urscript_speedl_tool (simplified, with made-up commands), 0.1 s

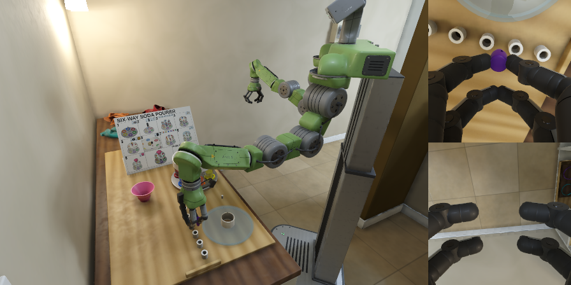R 274 525 1617, 0 100 0, -95 0 -32, 34, tips 19 -25 130, 18 25 130, -18 24 130, -18 -25 130. L -77 603 585, -1 100 -1, 57 0 -82, 10, tips 18 12 145, 18 -15 145, -18 -6 145, -18 3 145. Base. Camera 719, -1 46 89, 100 1 0

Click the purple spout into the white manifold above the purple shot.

right: speedl(in_tool([-0.003, -0.002, 0.002, 0.00, 0.00, 0.00]), a=5)
right: rq_move(186)
right: set_thumb([0.000, 0.000, 0.000])
right: set_index([0.000, 0.000, 0.000])
right: set_middle([0.000, 0.000, 0.000])
right: set_ring([0.000, 0.000, 0.000])
left: speedl(in_tool([0.063, -0.213, -0.071, 0.08, 0.03, 1.39]), a=5)
left: rq_move(255)
left: set_thumb([0.000, 0.000, 0.000])
left: set_index([0.000, 0.000, 0.000])
left: set_middle([0.000, 0.000, 0.000])
left: set_ring([0.000, 0.000, 0.000])
set_base([0.000, 0.000, 0.00])
